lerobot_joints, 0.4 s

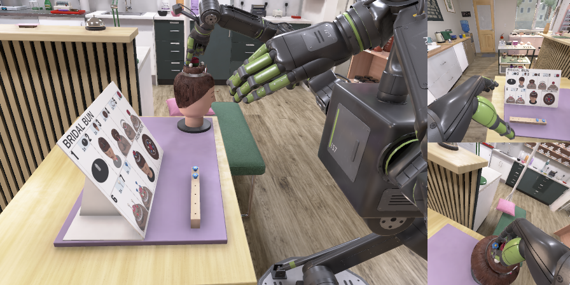R joints 140 59 -121 83 72 -101 103, 504 -498 1025, 27 2 -96, 6 -100 0, 4, tips 15 33 124, 15 61 125, 7 44 67, -10 42 59, -22 40 54. L joints 120 52 -52 123 92 -103 105, 357 149 1140, 30 -53 -80, -92 -37 -10, 96, tips 15 12 123, 21 -106 124, 4 -106 125, -13 -107 122, -28 -104 102. Torso joints 229. Base. Camera 471 631 1285, -6 -88 -47, -100 5 3
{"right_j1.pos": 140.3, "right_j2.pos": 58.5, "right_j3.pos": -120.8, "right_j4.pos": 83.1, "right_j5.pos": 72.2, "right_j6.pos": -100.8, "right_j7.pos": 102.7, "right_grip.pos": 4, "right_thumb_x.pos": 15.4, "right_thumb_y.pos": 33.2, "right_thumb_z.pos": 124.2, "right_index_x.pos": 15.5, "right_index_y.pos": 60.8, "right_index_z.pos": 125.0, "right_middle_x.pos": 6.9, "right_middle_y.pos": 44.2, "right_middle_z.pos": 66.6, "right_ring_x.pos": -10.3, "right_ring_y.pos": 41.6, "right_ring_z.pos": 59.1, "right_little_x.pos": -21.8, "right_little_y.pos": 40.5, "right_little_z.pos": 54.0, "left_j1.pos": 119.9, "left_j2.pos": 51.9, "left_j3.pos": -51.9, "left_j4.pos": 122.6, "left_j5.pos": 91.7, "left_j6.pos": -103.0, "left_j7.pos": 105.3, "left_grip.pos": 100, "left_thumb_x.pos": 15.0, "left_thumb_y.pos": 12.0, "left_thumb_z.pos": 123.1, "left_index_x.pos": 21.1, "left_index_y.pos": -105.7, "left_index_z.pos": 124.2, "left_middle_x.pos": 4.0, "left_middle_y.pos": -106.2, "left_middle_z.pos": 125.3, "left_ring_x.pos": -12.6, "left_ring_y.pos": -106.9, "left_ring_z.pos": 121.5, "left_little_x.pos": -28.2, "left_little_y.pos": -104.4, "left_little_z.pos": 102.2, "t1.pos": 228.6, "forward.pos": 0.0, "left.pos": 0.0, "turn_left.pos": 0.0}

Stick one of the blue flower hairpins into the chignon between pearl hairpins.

{"right_j1.pos": 140.2, "right_j2.pos": 58.6, "right_j3.pos": -120.9, "right_j4.pos": 83.0, "right_j5.pos": 72.2, "right_j6.pos": -100.8, "right_j7.pos": 102.6, "right_grip.pos": 3, "right_thumb_x.pos": 15.8, "right_thumb_y.pos": 32.3, "right_thumb_z.pos": 124.1, "right_index_x.pos": 15.6, "right_index_y.pos": 61.5, "right_index_z.pos": 124.8, "right_middle_x.pos": 6.9, "right_middle_y.pos": 44.2, "right_middle_z.pos": 66.9, "right_ring_x.pos": -10.2, "right_ring_y.pos": 41.3, "right_ring_z.pos": 59.5, "right_little_x.pos": -21.5, "right_little_y.pos": 40.2, "right_little_z.pos": 54.2, "left_j1.pos": 119.9, "left_j2.pos": 51.9, "left_j3.pos": -51.9, "left_j4.pos": 122.5, "left_j5.pos": 91.7, "left_j6.pos": -103.0, "left_j7.pos": 105.3, "left_grip.pos": 100, "left_thumb_x.pos": 15.0, "left_thumb_y.pos": 11.9, "left_thumb_z.pos": 123.1, "left_index_x.pos": 21.1, "left_index_y.pos": -105.6, "left_index_z.pos": 124.2, "left_middle_x.pos": 4.0, "left_middle_y.pos": -106.2, "left_middle_z.pos": 125.3, "left_ring_x.pos": -12.6, "left_ring_y.pos": -106.9, "left_ring_z.pos": 121.5, "left_little_x.pos": -28.2, "left_little_y.pos": -104.4, "left_little_z.pos": 102.2, "t1.pos": 228.5, "forward.pos": 0.0, "left.pos": 0.0, "turn_left.pos": 0.0}
